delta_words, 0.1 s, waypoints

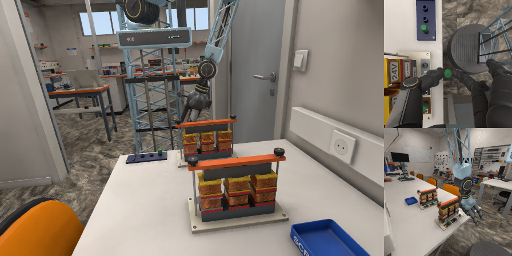R -34 322 915, -37 93 0, -5 -2 100, 11, tips 0 -19 174, 30 95 176, 0 16 177, -30 95 177. Camera 430, -2 34 94, 100 6 0

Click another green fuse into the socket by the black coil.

R right 24 down 7 near 20 tipnear 1 ccw 26 close 10t500528486i500500500m500456472r500500500
